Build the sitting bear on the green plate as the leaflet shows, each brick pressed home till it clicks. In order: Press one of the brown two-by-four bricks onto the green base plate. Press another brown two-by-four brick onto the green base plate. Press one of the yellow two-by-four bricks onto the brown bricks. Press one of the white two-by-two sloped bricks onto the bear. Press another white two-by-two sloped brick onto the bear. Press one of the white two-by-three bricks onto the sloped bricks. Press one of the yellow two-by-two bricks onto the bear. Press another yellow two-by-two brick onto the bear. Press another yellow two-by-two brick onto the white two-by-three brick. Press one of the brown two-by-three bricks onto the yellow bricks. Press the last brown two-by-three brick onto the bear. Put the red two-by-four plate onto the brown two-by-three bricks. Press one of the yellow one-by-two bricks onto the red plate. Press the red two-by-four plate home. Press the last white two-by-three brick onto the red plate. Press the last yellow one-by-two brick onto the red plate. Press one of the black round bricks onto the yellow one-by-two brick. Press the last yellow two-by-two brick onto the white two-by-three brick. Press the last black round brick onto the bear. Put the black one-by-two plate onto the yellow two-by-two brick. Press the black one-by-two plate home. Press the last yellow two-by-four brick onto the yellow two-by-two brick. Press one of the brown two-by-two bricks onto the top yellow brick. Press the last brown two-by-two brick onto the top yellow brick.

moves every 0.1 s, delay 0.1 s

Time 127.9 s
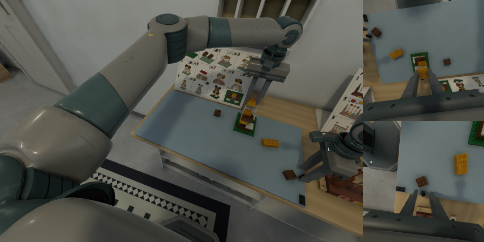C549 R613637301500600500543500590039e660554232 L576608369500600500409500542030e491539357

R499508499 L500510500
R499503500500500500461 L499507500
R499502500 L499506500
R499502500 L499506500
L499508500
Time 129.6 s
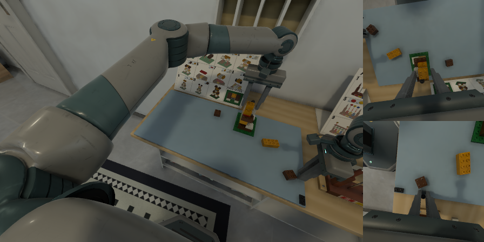C549 R612635302499600500542501591014e659552233 L576613369500600500409500542048e491541357

R474455538500470499500 L498487503500502500500e503495498
R467460550500462500500 L497479508500506500500
R462465557500456500500 L493476523500519500500
R460467560500454500500 L488480539500533500500
R459468560500454500500 L479491550500545500500
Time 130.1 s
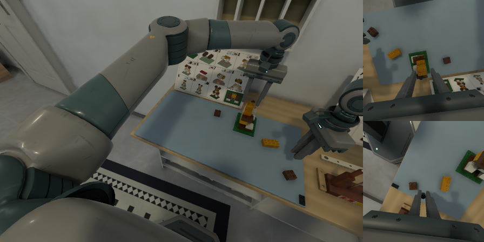C549 R602619319500600499497501600014e651543255 L576607374500600500415500553048e491539356

R459468560501455500500 L471504553500552500500
R459468560501454500500 L462521549500556500500e480517509
R459468560501454500500 L454535544501558499500e470522514
R459472560501453500500 L445545534501559499500e456526517
R460478559501454500500 L439547526501557499500
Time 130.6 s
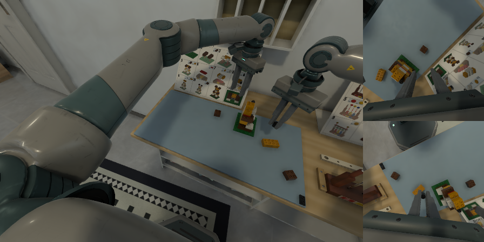C549 R586606344500600499438501578014e634538278 L563613393501600499473501596048e481545361

R466490549501462500500 L443542516501549500500
R475501536501471500500 L452532509501539500500
R486506521501483500500 L470520502500525500500
R494505509501491500500 L484509500
hold
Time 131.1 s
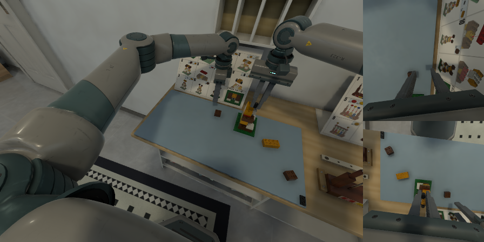C549 R575604360500600499410501544014e622539290 L544627399501600500530500595048e465552365

hold
hold
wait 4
L500499498
R501499498 L501499498
hold
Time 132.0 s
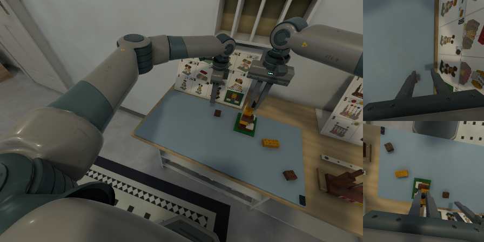C549 R575605361500600499409501542014e622539290 L543628399501600500532500595048e465553365

hold
hold
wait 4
R500506500
R501513500
R501516501500501500500
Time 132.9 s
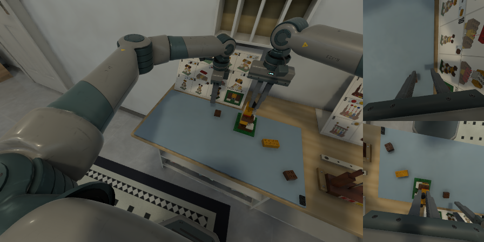C549 R575606361500600499409501542014e622540290 L543628399501600500532500595048e465553365

R501515501
R500511501
R500508500501500500500
R500505499
R500505499
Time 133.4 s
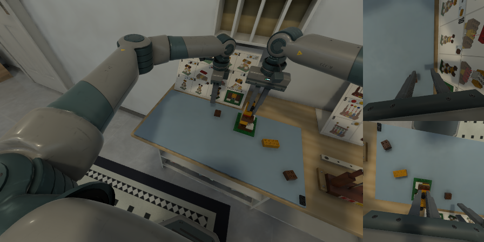C549 R576611361500600500410500543014e622543290 L543628399501600500532500595048e465553365

R500506499
R500507499 L500499499
hold
hold
R500502499
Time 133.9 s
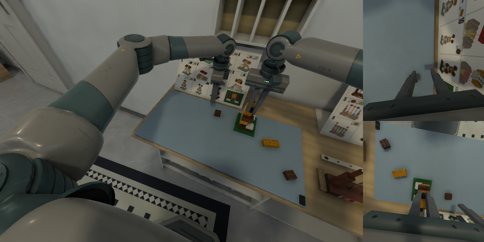C549 R576612362500600500410500543014e623544290 L544628399501600500532500595048e465553365

R500500499
hold
R500499499500500500522
hold
hold
hold
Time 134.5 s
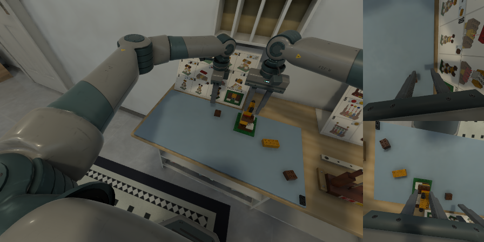C549 R576612361500600500410500543036e622543290 L543628399501600500532500595048e465553365

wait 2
R500497499
R500487498
R501476495500502500512
R505469483500509500500e509480490
R511470467500518500500
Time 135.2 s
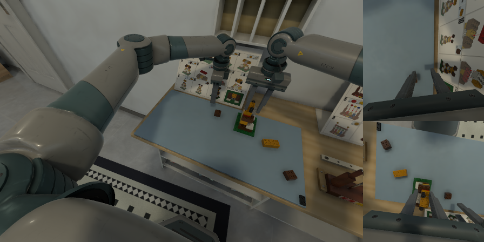C549 R576608361500600500410500544048e623540289 L543628399501600499532500595048e465553365

R518481449500528500500
R522495437499535500500
R525510430499539500500
R525521428499541500500
R525527427499541501500 L500499499
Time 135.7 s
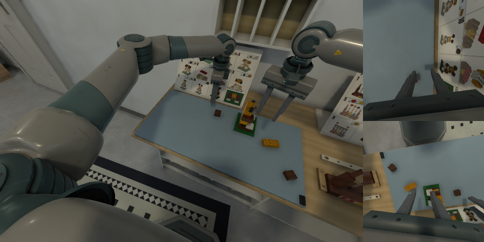C549 R584604340501600501436500577048e639537272 L543627399501600500532500595048e465553365

R524530427499541501500
R524530427499541501500e535515444
R524530427499540500500e533515441
R523530428499540500500e531516438
R523531428499540500500e526519438
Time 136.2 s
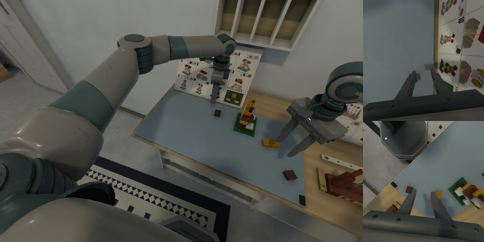C549 R594616311500600500488500599048e654543248 L543627399501600500532500595048e465553365

R523532430499539501500e522520436
R522533435499537501500
R517533448499529500500
R511530463499520500500
R505521479499511500500
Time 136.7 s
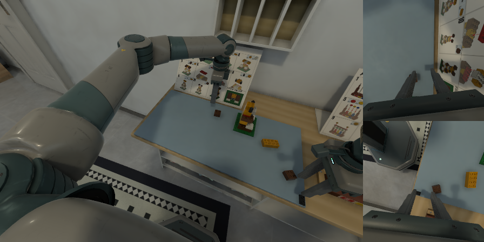C549 R602630286500600500537500593048e661551225 L543628400501600500532500595048e465553365

hold
R500503496500502500500
hold
R499499499
hold
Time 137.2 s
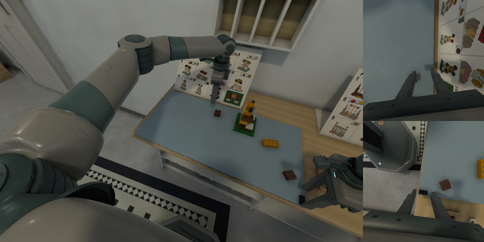C549 R603634282499600499543501590048e662553222 L544628399501600500532500595048e465553365

hold
hold
hold
R498499501
hold
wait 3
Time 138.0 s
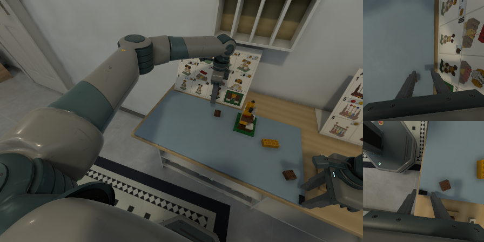C549 R603634282499600499543501590048e662553223 L544628399501600500532500595048e465553365

R498510500500501500500
R497519500
R497521500
R498515500500501499500
R499508499
R499503499500501500460
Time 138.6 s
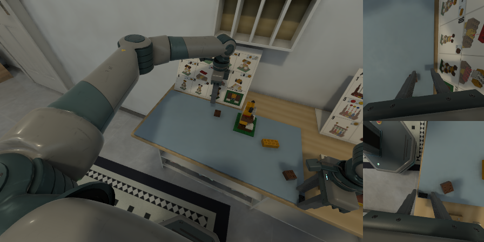C549 R602640282500600499544501590048e661556224 L543628399501600500532500595048e465553365

R499502499501500500460
R499502499500500500460
R499502500500500500490
R499502500500500500490
R499502500500500500490
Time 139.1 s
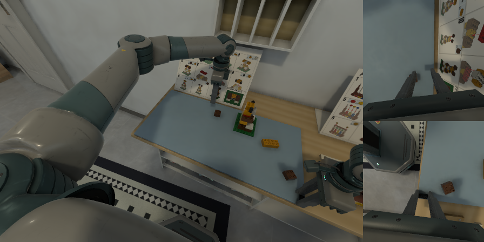C549 R603641283500600499545501589031e661557224 L544628400501600500532500595048e465553365

hold
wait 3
R498493505501506500500
R497485512501513500500e498492511
R494475525500527500500e496486524
R491470537500540500500
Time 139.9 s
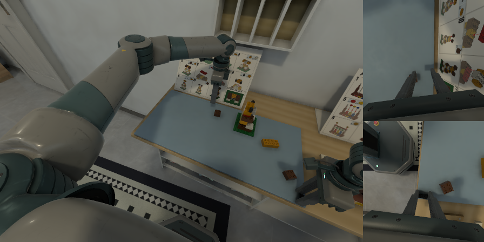C549 R602639285500600500552500585031e661555227 L543628399501600500532500595048e465553365

R488471545500549500500
R487474550500553500500
R486476551500555500500e483489549
R486477552500556499500
R486477552501557499500
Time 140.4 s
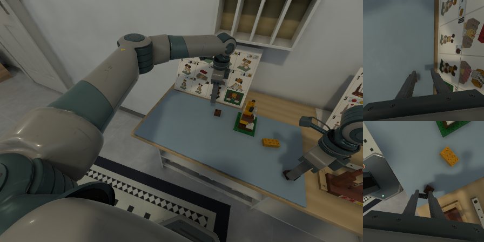C549 R598627303499600499595501532031e656549245 L544627399501600500532500595048e465552365

R487478552501557499500
R487478552501557500500
R487478552501556500500e477487541
R487478552501556500500
R487478552500556499500
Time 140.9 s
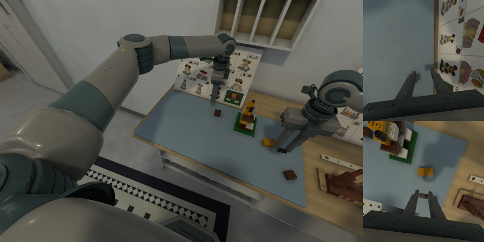C549 R593619325499600500589501455031e647545262 L543627399501600500532500595048e465553365

R487477552500557499500
R487477551501557499500
R487478551501557499500
R487478551501556500500
R487479552501556500500
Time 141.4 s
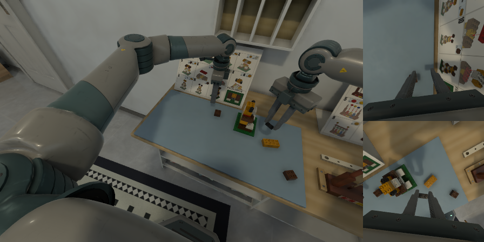C549 R588610346500600500529500404031e635540277 L543627399501600500532500595048e465553365

R488482550501555499500
R489489543501548499500
R492496534501538499500
R495499521501524500500
R498500510501512500500
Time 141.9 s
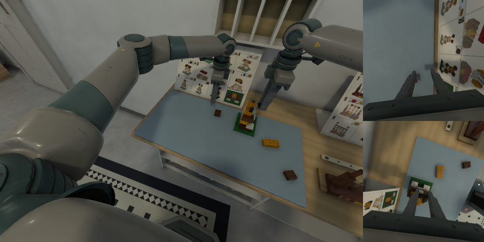C549 R584605364500600500463500407031e623537289 L544627399501600500532500595048e465552365

hold
hold
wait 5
R500499498
hold
R501499498
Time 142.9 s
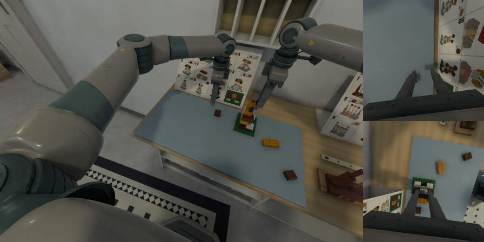C549 R584606366500600500457500410031e623537289 L544627399501600500532500595048e465553365

hold
hold
hold
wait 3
R500506499
R500512498
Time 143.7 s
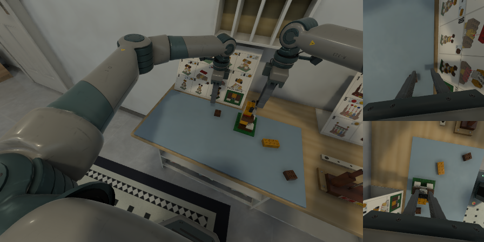C549 R584606366500600500457500410031e623538289 L544627399501600500532500595048e465553365

R499516499
R499515499e497507504
R499511499
R499507499
R499505499
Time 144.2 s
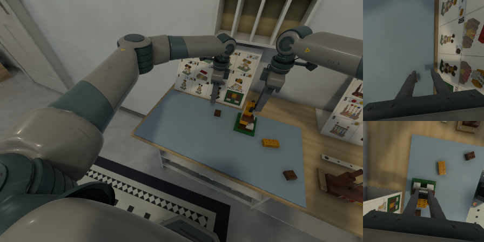C549 R584611366500600500457500410031e623540289 L544627399501600500532500595048e465553365

R499506499
R499507499
R499508499
hold
R499506499
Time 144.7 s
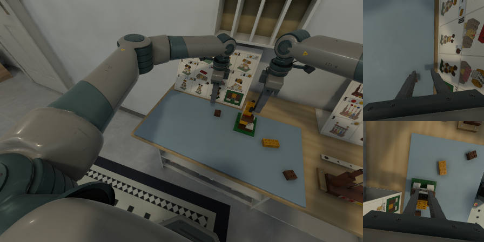C549 R584613366500600501457501410031e623541290 L544627399501600500532500595048e465553365

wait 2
R499503499
R499500499
hold
R499499499500500500513
hold
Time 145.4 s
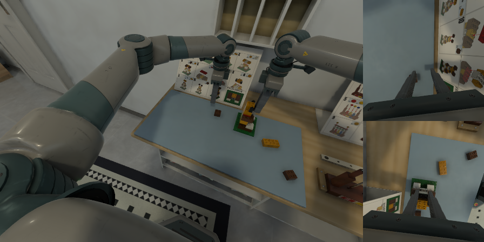C549 R584613366500600501457501410036e623541289 L544627399501600499532500595048e465553365

hold
R500498498
hold
hold
R500498499
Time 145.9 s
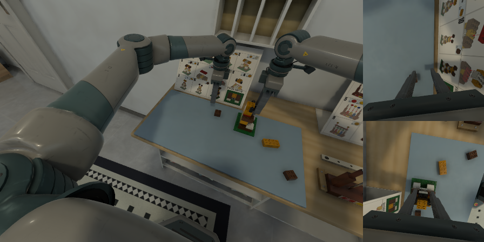C549 R584613365500600501457501410044e623541289 L544627399501600500532500595048e465552365

R500493499
R500488499
R500489499
R499493499500500500469
hold
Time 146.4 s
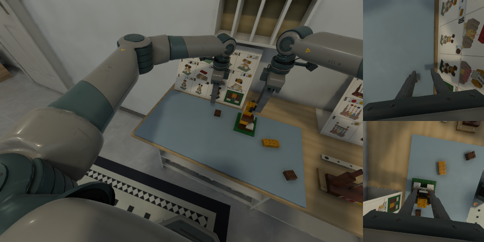C549 R584610365500600501457501410042e623539289 L544627399501600500532500595048e465552365

R499499499
R500501499
R500502499
R500505499
R500506499
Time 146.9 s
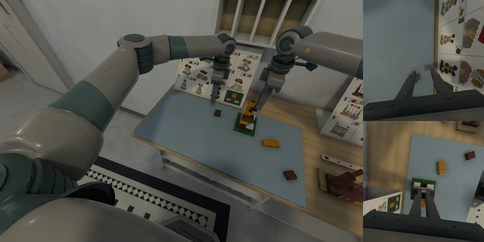C549 R584611366500600501457501410013e623539289 L544627399501600500532500595048e465553365

R500505498
R500504498
hold
hold
R500493497
R503484493499498500535
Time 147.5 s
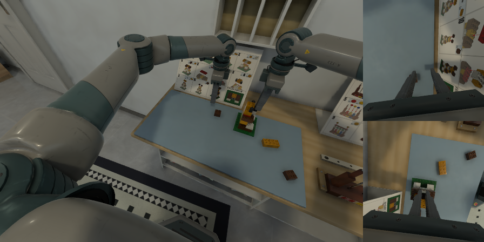C549 R584612366500600501457501410013e623540289 L544627399501600500532500595048e465553365

R509483481499494500500
R517490467500490500500
R523513456500487500500
R526534452500486500500
R525551451500485500500
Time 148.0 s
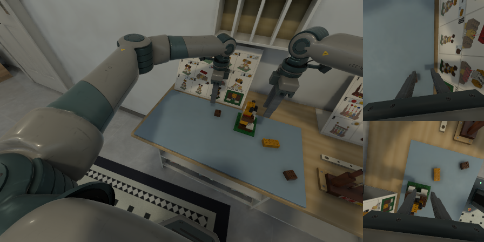C549 R591612353500600501469501405048e634540279 L544627399501600500532500595048e465552365

R524556453500486500500
R520550460500488500500
R515540468499491500500
R509525480499494500500
hold
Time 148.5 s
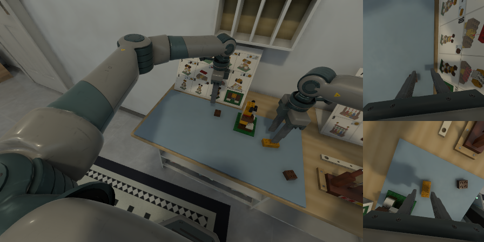C549 R598631339500600501485501401048e644550268 L543627399501600500532500595048e465553365

hold
hold
hold
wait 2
R499510499
R499519499
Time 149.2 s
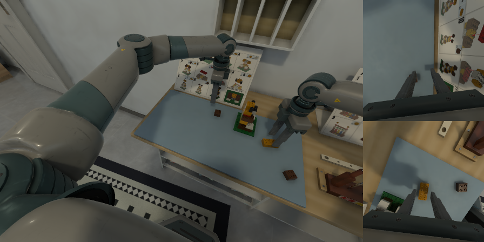C549 R599633338500600500486500401048e644551267 L543627399501600500532500595048e465553365

R499522499
R499516499
hold
R500503499501500500460
R500501500501500500460
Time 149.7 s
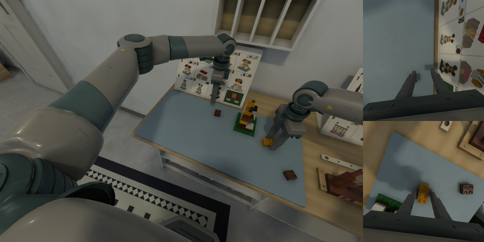C549 R599639338500600500486500401043e644555267 L543627399501600500532500595048e465553365

R500502500500500500460e498500503
R499501499500500500490
R499501499500500500490
R499501499500500500490
hold
hold
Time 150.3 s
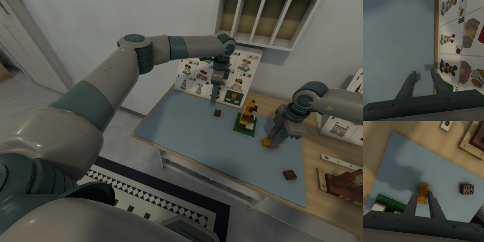C549 R599639338500600500486500401030e644554267 L544627399501600500532500595048e465553365

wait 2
R497490503500496500500
R493478508500490500500
R487460518500479500500
R481447525500470500500
R476440532500462500500
R474437535500459500500
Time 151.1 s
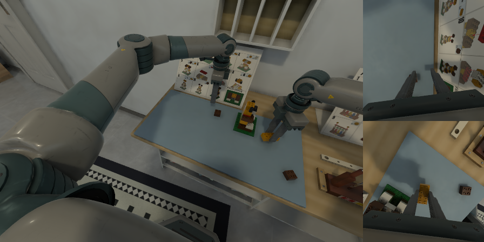C549 R595627344500600500510500400030e639547274 L543627399501600500532500595048e465553365

R472439536500456500500
R471444537500455500500
R469458539501452500500
R469473541501451500500
R472488536501456500500
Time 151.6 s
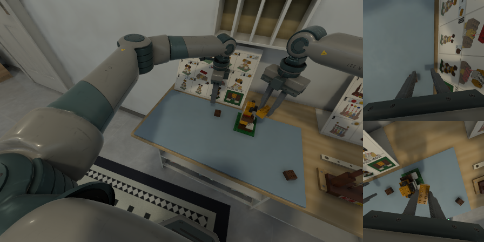C549 R584605359499600500567500426030e625538287 L544627399501600500532500595048e465553365

R478498529501464500500
R486502518501477500500
hold
hold
hold
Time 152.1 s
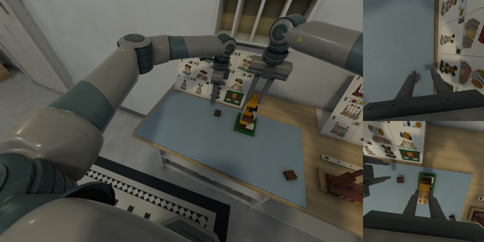C549 R577605369500600500590500457030e617539293 L544627399501600500532500595048e465552365

hold
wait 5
R500500499
R501502498
R501504498
R501504498
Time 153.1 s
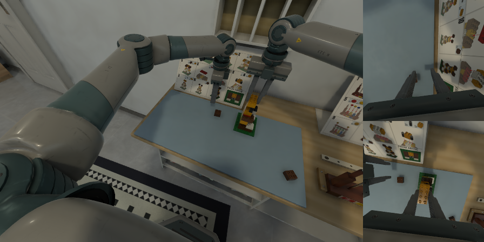C549 R577605369500600500590500457030e617539293 L544627399501600500532500595048e465553365

R500504499
R500505499
R499508499
R500511499
R500512499
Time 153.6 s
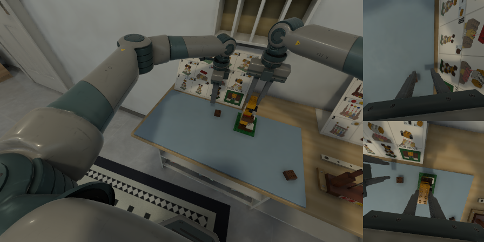C549 R577607369500600501590500457030e618540294 L544627399501600500532500595048e465553365

hold
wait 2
R500504499
R500500499
R500499499
R500499499500500500518
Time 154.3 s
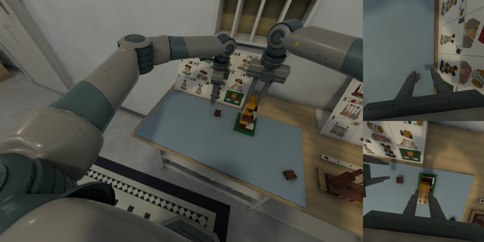C549 R577607369500600500590500457030e618540294 L544628399501600499532500595048e465553365

hold
hold
hold
hold
hold
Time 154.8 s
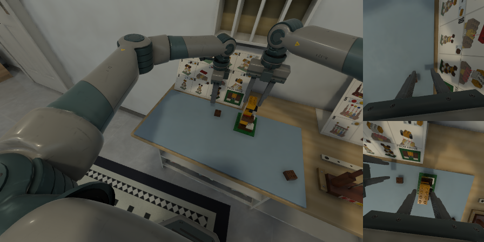C549 R577607369500600500590500457048e618540293 L544627399501600500532500595048e465552365

R500497498
R500489497500501500500
R502479492500503500500
R508476477500510500500e515484487
R515479460500517500500
R522490445500524500500
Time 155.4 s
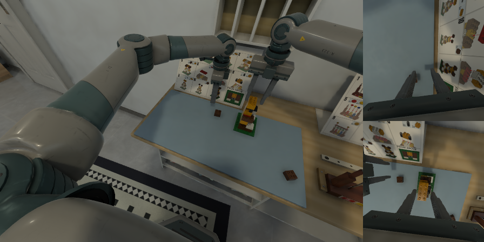C549 R578602365500600500588500452048e622536289 L544628399501600499532500595048e465552365

R526501436500528500500
R526516433499529501500
R525528434499529501500
R525537435499529501500
R524541436499528500500 L500499498
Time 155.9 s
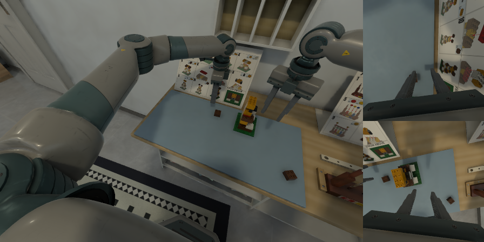C549 R588606341500600501563501423048e641538270 L543628399501600500532500595048e465553365

R524542436499528500500 L502501492
R523541436499528500500 L505503483
R524542437499528500500e529520448 L509507472
R523540439499527500500 L512509464
R519535447499523500500 L511511465e505505499
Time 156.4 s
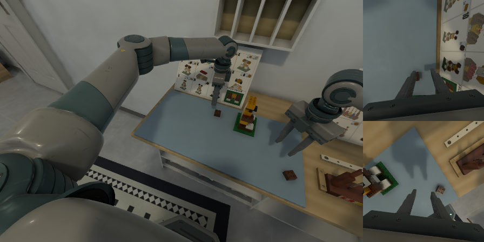C549 R598623315500600501528501404048e654546249 L545629394501600500532500595048e465554365

R515528458499518500500 L509510471e506503499
R508517474 L505507481
R504509486499506500500
R501502495500502500500 L500501496
hold
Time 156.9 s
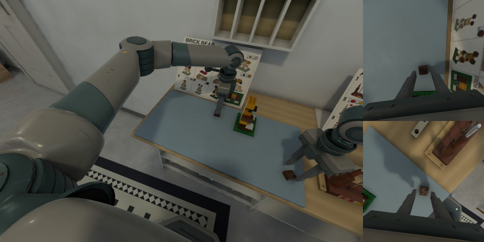C549 R603633302500600500509500400048e658550239 L549633385501600500532500595048e466554365

hold
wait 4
R498499500 L498499500
hold
hold
R499499500
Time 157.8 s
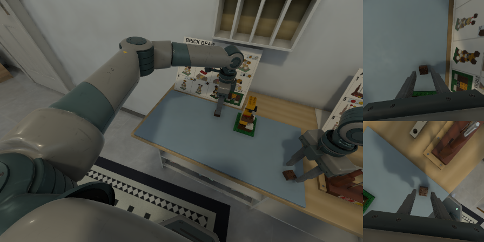C549 R603633302500600501509501400048e658550239 L548633385501600500532500595048e466554365

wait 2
R499510500
R499520500
R499522499
R499516500
L499499500
